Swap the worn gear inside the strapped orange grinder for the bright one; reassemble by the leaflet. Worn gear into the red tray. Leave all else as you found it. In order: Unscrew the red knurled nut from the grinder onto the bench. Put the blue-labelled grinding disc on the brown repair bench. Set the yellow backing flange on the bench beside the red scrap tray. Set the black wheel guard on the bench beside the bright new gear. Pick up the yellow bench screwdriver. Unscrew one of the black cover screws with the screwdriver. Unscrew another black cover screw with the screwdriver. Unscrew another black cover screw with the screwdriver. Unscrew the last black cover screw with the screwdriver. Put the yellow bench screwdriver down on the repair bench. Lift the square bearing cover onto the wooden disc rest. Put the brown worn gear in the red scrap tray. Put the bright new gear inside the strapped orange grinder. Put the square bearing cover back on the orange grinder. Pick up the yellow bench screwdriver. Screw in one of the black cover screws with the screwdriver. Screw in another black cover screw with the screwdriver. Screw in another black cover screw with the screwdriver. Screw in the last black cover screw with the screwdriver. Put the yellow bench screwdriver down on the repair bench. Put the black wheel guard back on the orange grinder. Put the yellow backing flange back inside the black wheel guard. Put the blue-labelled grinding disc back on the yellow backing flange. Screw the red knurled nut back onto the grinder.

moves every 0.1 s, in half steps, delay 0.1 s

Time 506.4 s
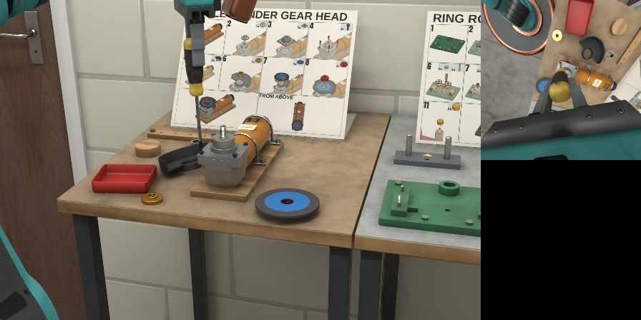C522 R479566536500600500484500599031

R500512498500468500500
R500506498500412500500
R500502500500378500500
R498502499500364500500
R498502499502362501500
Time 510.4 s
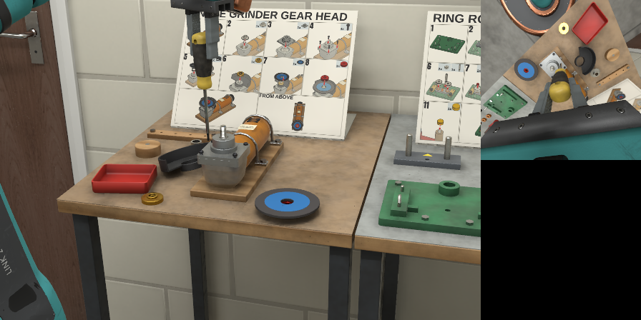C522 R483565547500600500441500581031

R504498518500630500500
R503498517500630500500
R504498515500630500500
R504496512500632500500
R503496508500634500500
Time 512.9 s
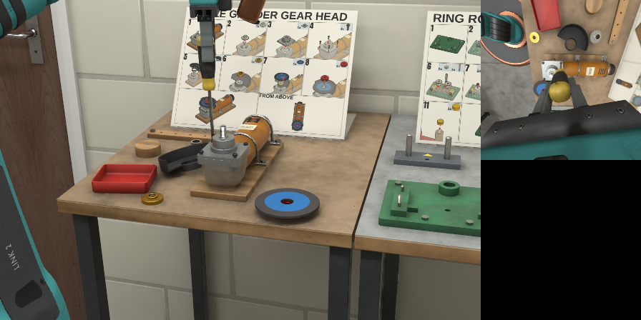C522 R484568552500600499483501599031

R498502498502360500500
R498502499502362501500
R498502499502362501500
R499502499501362501500
R499502498501362502500
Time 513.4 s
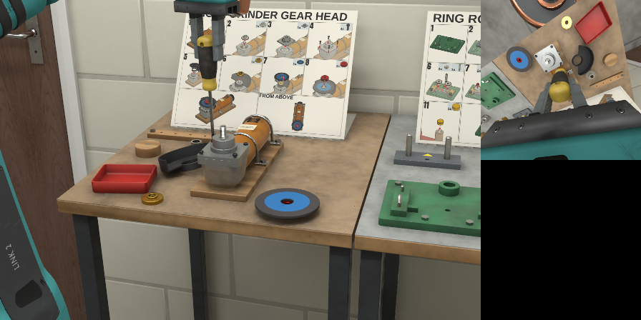C522 R484568552500600499406501535031

R499502498501362502500
R500502498500362502500
R498502498500360502500
R498502499501360502500
R498502499501360503500
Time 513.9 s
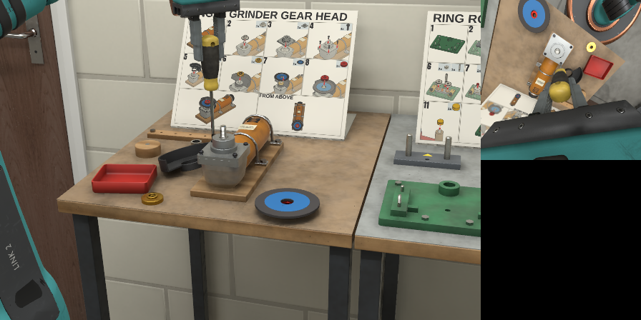C522 R484567552501600500423500436031

R498502499500362503500
R499502498500362503500
R499502498501362502500
R498502499500362502500
R498502498500362502500
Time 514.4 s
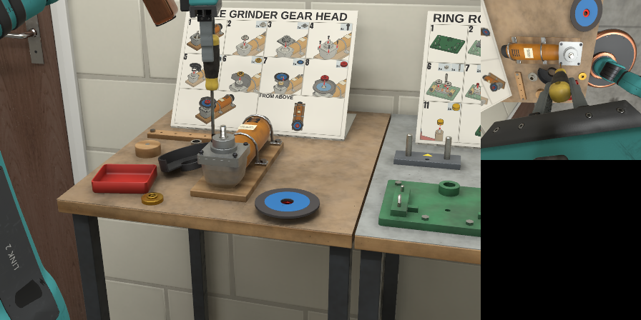C522 R484567552500600500516500401031

R498502498500374502500
R499502497499416502500
hold
R498502499500488500500
hold
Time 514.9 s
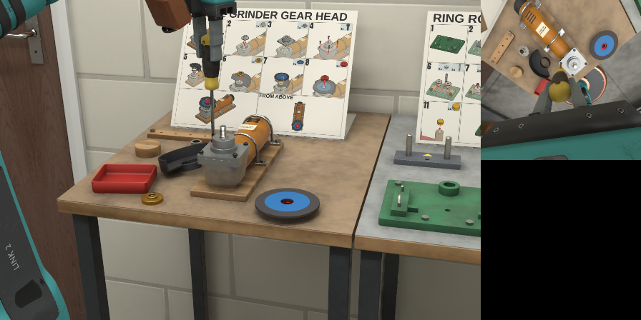C522 R484567552500600500567500426031

hold
R499494499500514500500
R499488499500536500500
R500486497502574501500
R498490496502606501500
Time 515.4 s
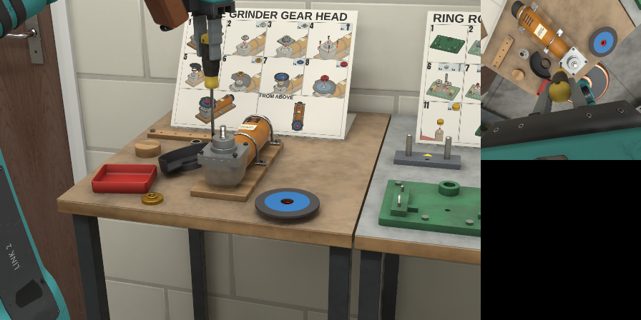C522 R484566552500600500552500414031

R499494497500626500500
R499496497500634500500
R500498498500636500500
R500498498502638500500
R500498498502638500500
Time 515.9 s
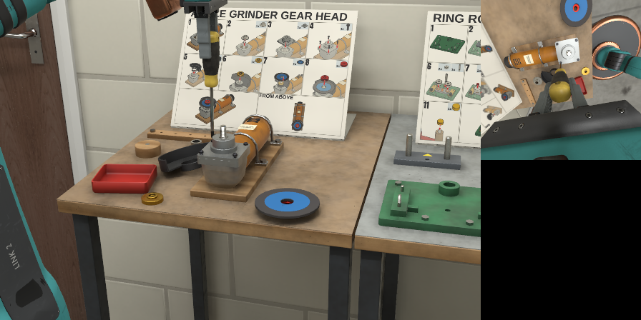C522 R484566552500600500456499410031

R499496498500638500500
R499496498500636500500
R498498499500636500500
R499498497501636498500
R499498498501638498500
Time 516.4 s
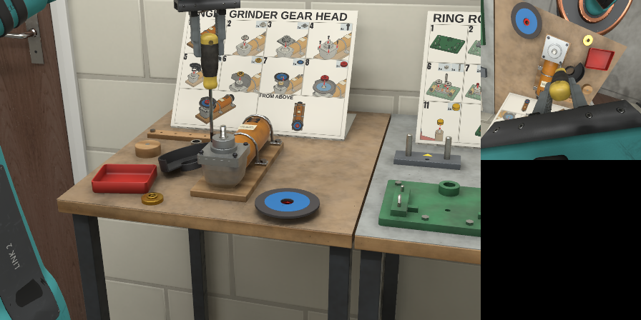C522 R484566552500600500400500493031

R500498498500638500500
R500498498500638500500
R499498498500636500500
R499498498500636500500
R499498499500636500500
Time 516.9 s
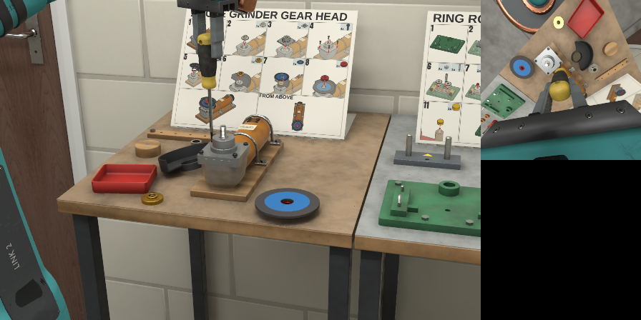C522 R484566552499600500444500583031

R499498497500638500500
R499498497500638500500
R498498498500638498500
R498498498500636498500
R500498498500630498500
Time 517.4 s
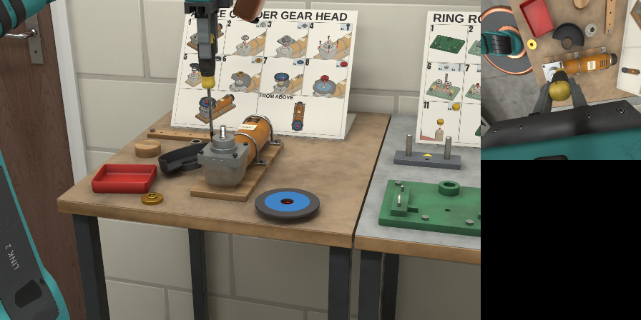C522 R484566552500600500543500590031

R501506497500590500500
R500512497500540500500
R500514497500468500500
R499514499497412500500
R500514500497376500500
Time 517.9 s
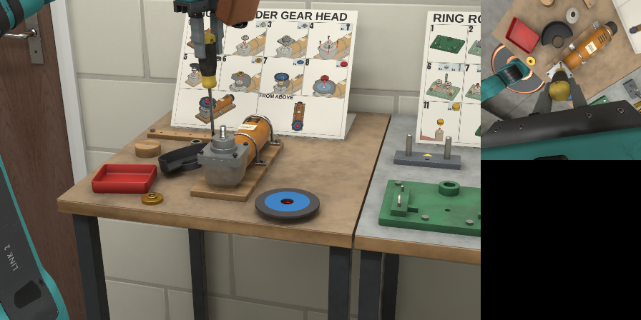C522 R484566552500600501558499581031

R502514499498364501500
R501514497500362500500
R500514498500360500500
R500514498500360498500
R500514500500360500500
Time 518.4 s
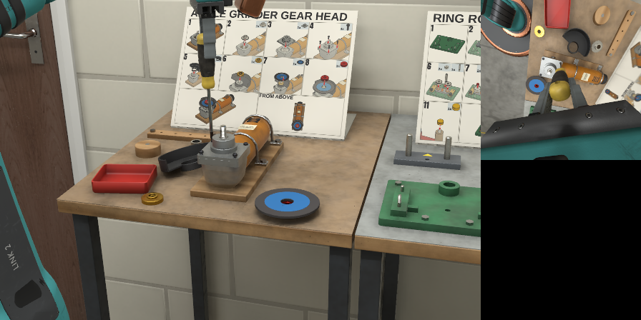C522 R484566552500600500460500592031

R503514499500360500500
R500514500500360500500
R500514500500360500500
R500514500502360499500
R502514499503360501500
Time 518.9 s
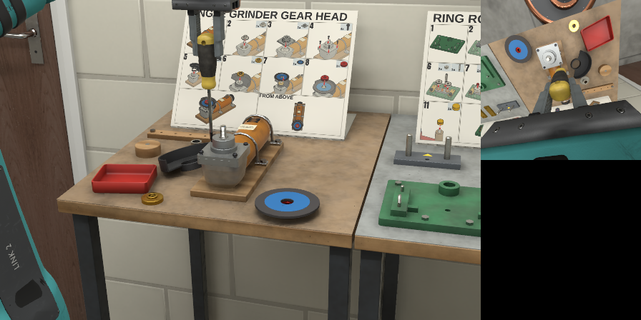C522 R484566552500600499401500512031

R502514500502360502500
R500514500502360502500
R499514502502360501500
R500514500502360501500
R500514500502360501500
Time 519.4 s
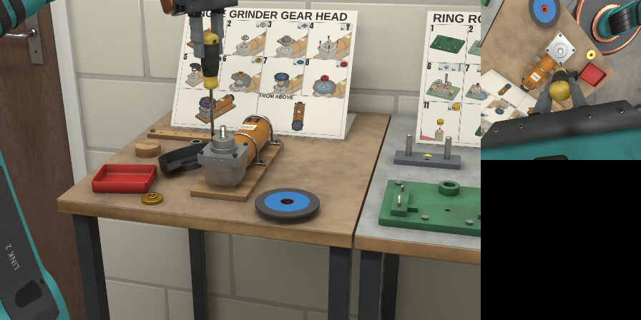C522 R484566552501600499440500420031

R500514500501360502500
R500514500501360502500
R500514500500360502500
R500514500500368502500
R498514500500406502500
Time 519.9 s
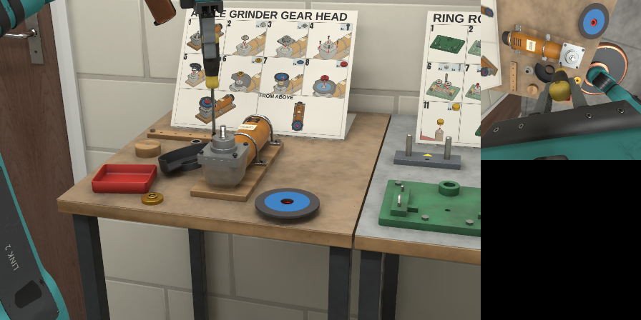C522 R484566552501600500538500407031

hold
hold
hold
R500514500
R500512500
R500502500
